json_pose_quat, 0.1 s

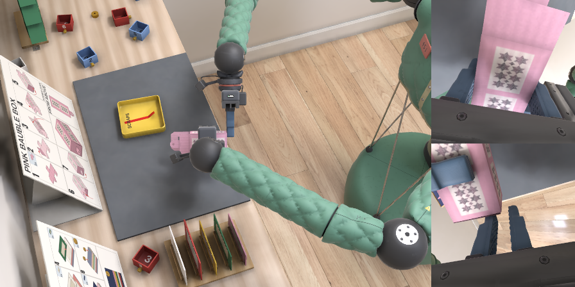R 784 32 94, 20 68 -70, -18 -68 -71, 16. L 854 48 97, -19 -68 -71, -19 -68 70, 56. Base. Camera 1112 1063 1534, -16 -57 -81, -96 29 -1
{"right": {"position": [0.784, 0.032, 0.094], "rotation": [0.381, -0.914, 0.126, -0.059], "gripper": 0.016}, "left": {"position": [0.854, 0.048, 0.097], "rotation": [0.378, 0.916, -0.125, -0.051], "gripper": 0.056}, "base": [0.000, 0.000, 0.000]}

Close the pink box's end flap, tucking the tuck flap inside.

{"right": {"position": [0.786, 0.031, 0.094], "rotation": [0.380, -0.914, 0.128, -0.059]}, "left": {"position": [0.854, 0.049, 0.097], "rotation": [0.377, 0.916, -0.127, -0.052], "gripper": 0.049}}
